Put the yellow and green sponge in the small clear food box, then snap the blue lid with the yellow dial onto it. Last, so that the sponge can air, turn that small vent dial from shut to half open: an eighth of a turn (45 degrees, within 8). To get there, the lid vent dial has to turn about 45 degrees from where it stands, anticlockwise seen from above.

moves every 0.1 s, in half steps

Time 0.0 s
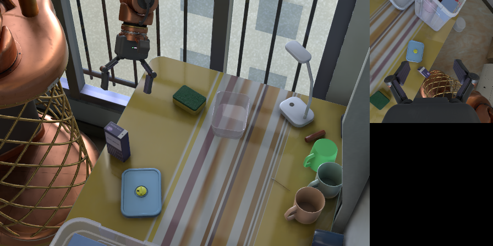C553 R467777482486574434409464480096e432692525

hold
R503502505502502498500
R508508512505504493500
R517518521510510488500
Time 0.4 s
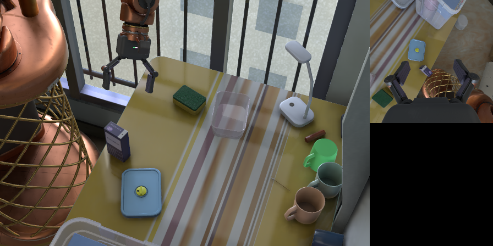C553 R468779484487576436407468481096e432692525

R523526532517514483500
R533536544525520476500
R539544556530526471500
R545550565534530469500
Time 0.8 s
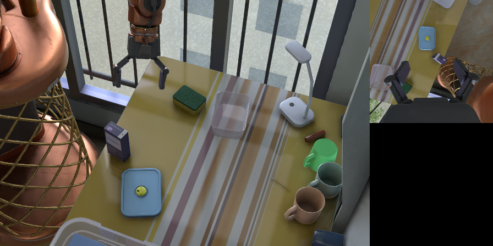C553 R476787494492588453401488494096e434693522

R550554572538534468500
R552554572542536469500
R554554573544538471500
R552552572545540473500
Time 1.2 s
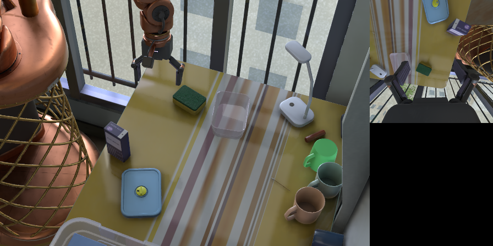C553 R487798509502598480402506520096e438699517

R552554574545540477500e512548455
R550558574544538481500
R550566572546536484500
R546574563541534487500
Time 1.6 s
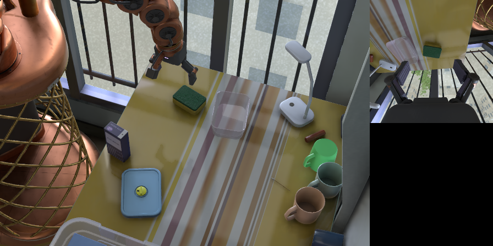C553 R498811524512599509413506548096e443710509

R541580554534528490500
R531584544528520493500
R523584530519514495500
R515568519511508496500
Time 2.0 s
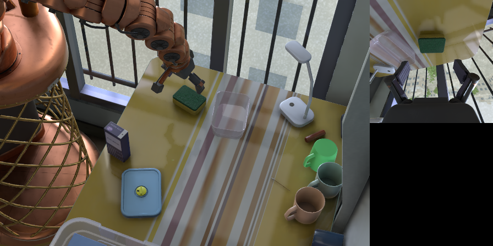C553 R504828532517596523420500560096e449726506

R508552512
R501530506
hold
hold
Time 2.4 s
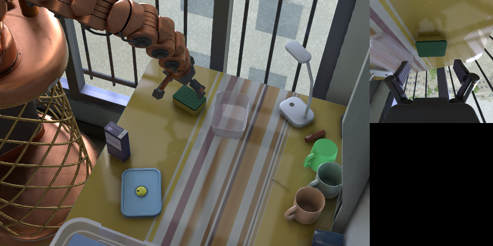C553 R504834534518595525421500561096e452731507

hold
hold
R502518500
R504536503
R505552507
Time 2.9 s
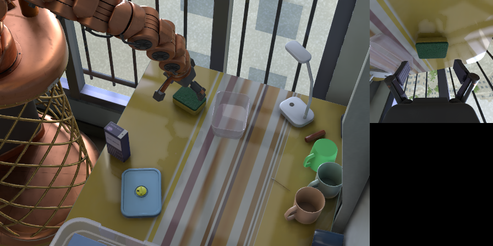C553 R505837534519595525421500561096e453734507

R503556509
R505552509
R506542509
R506536509
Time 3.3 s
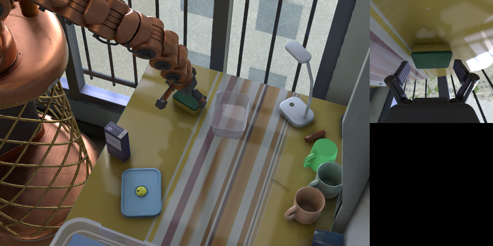C553 R506847535518595525421500561096e457742510

R507530507
R503516505
hold
hold
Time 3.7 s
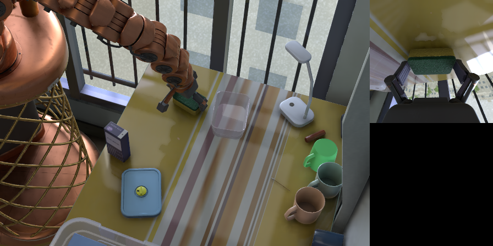C553 R507852537518595525421500561096e459745512

R500500500500500500481
R500500500
hold
hold
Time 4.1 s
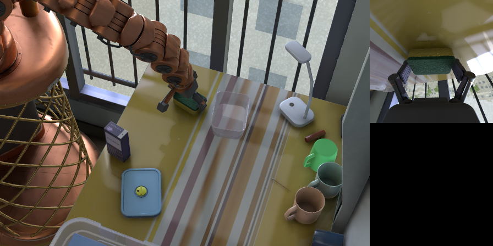C553 R507852537519595525421500561086e459745512

hold
hold
hold
hold
R502484498
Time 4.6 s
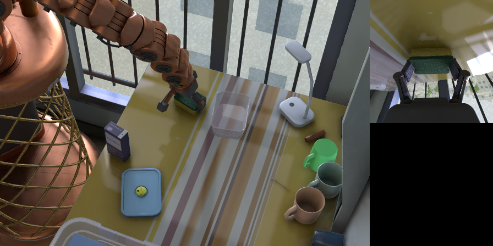C553 R507852537519595524421500561078e458745512

R505464497500502500500
R511438494500506500500
R518422491500512502500
R531420483497528504500
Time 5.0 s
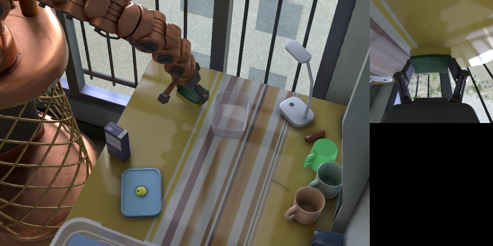C553 R508843536519595524422500563078e457736511

R543430477497544506500
R549452474497554504500
R552474473498560502500
R550492472498562502500
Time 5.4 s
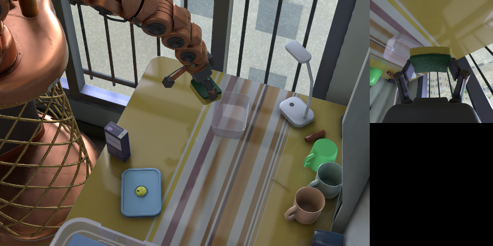C553 R519830530523596513452499588078e460728516

R549498474498562500500
R550502472499562496500
R550504472499560494500
R545506473499550494500
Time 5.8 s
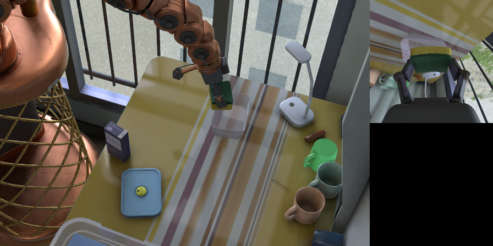C553 R529830524528596501495500600078e467729523

R540510479499540494500
R532514481499526496500
R523514484501514496500
R514508490500506498500
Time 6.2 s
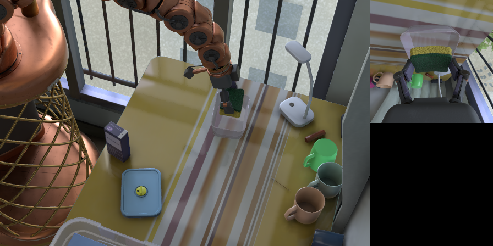C553 R537832520530595495516500599078e471733526

hold
hold
hold
R498516500
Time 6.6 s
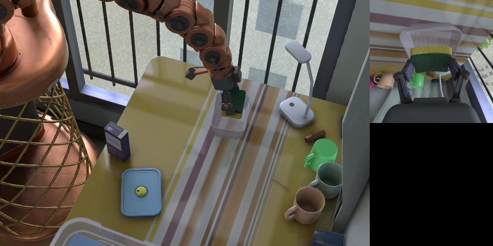C553 R537832520530595495517500599078e472734526

R498534500
R498548500
R496552499
R498554500
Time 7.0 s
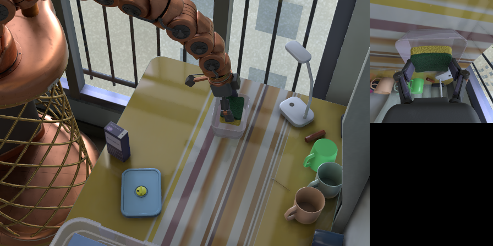C553 R537840520530595495517500599078e474740526

R500552500
R500542500
R498530500
R498516500
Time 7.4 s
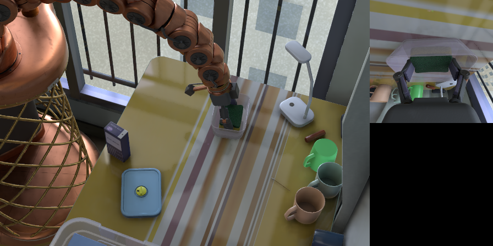C553 R537850520530595495517500599078e476747527

hold
hold
hold
R500500500500502500517
hold
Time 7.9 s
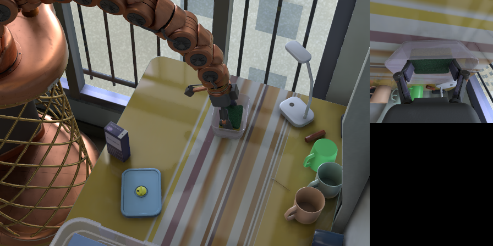C553 R537851520530595495517500598080e476747527

R500502500500500500500
hold
hold
hold
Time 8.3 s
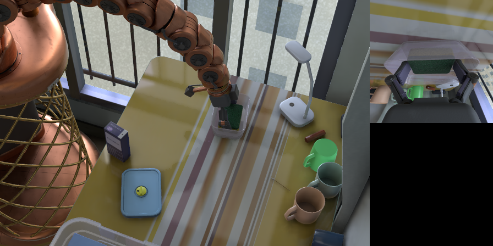C553 R537851520530595495517500598095e477747527

hold
hold
R500482500
R498460500
R496434497500498500500
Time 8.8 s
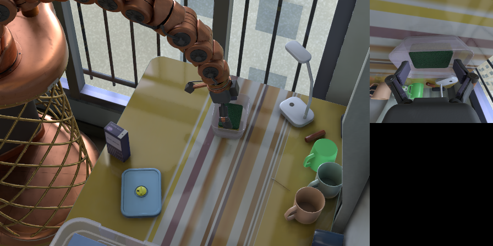C553 R537846520531595495517500598095e476744527

R493420493498494502492
R478424476491480505500
R461442457484466509484
R445470442479454513500
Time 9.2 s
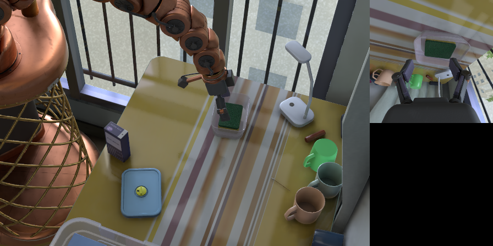C553 R532833515529596493504506600081e470731523

R438488436477446516487
R433500431476442518500
R435500430476442518484
R433500431476442520500e465492455
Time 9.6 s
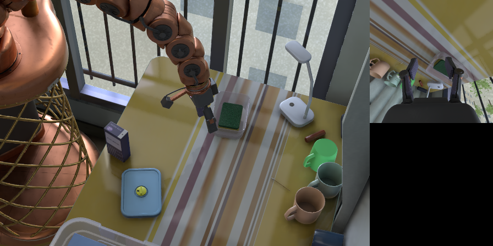C553 R517831500521597486458522588060e464727514

R433500431478442520486
R433500431480444521500
R433500429482444523484
R435500434481442525500
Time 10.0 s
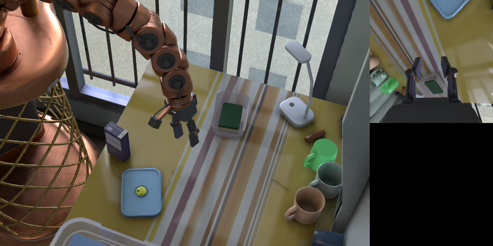C553 R502831486513597480423523560042e456725504

R435500432484442524484
R435498432484444524500
R435498432485444526486
R435506434487446526500
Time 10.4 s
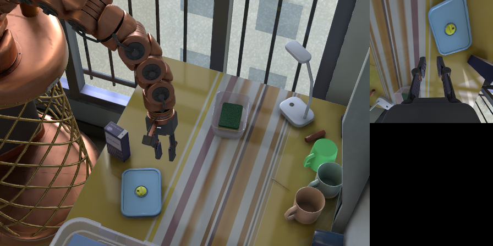C553 R488831472506596473403512520022e449723496

R433514433490452525493
R438522438493464519500
R449528446496476513500
R460530460497488508500
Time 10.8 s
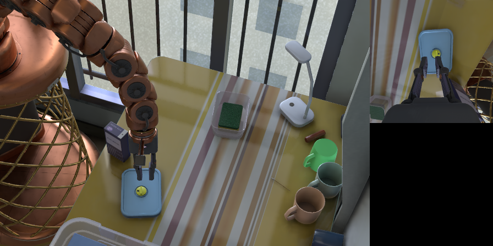C553 R476836459502595470400501496018e444725487

R472524475
R486512487
R497502495500500500500
hold
hold
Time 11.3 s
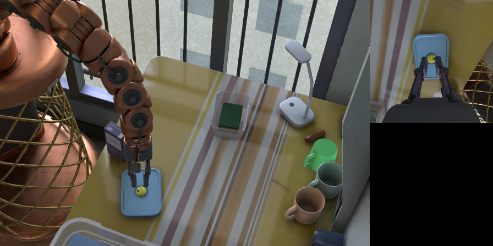C553 R474839457501595469400500496018e443727485

R500514500
R500528500
R500538500
R500538500
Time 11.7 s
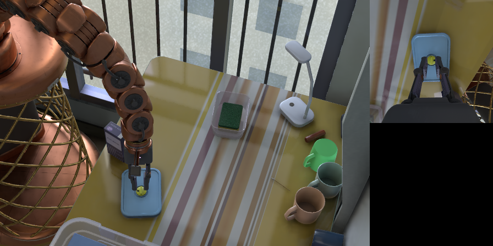C553 R474844457501595469400500496018e446730485

R500532500
R498522500
R498516500
R500514500
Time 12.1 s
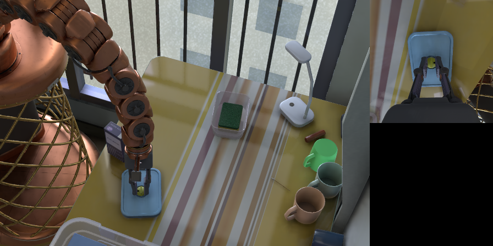C553 R473849457501595469400500496018e449735485

hold
hold
R502506500500498500491
R502506500500498500491
R500506500500500500491
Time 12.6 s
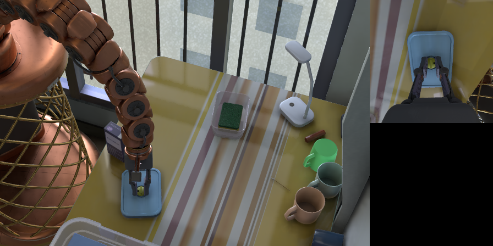C553 R474850457501595469400500495016e449735485

R500506500500500500492
R500506500500500500490
hold
hold
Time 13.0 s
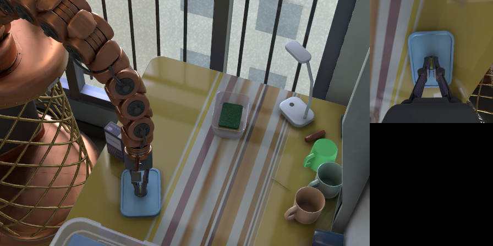C553 R473850457501595469400500495005e449735485

hold
hold
hold
hold
